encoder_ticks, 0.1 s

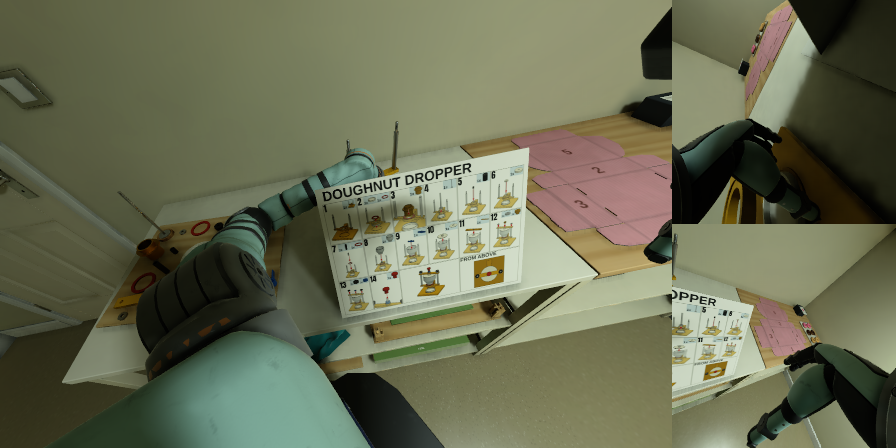R joints 143 48 -86 112 -112 99 -116, 406 10 371, 0 0 -100, 100 0 0, 81, tips 13 -10 103, 18 89 104, 3 90 105. L joints 21 59 -4 102 69 -76 15, 533 429 46, 10 28 -95, -94 35 0, 60, tips 12 10 103, 13 -89 104, 5 -36 63. Torso joints 209. Base. Head 52 41. Camera 131 68 530, 34 59 -73, 78 -61 -13
3676,2596,1067,3323,768,3180,724,81,13,-10,103,18,89,104,3,90,105,2285,2724,1998,3205,2830,1186,2220,60,12,10,103,13,-89,104,5,-36,63,209,0,0,2048,2641,2520

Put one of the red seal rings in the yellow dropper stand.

3676,2596,1067,3325,768,3179,726,81,13,-10,103,18,89,104,3,90,105,2214,2748,2053,3266,2854,1178,2229,45,12,-3,99,13,-79,103,5,-36,63,209,0,0,2048,2641,2519
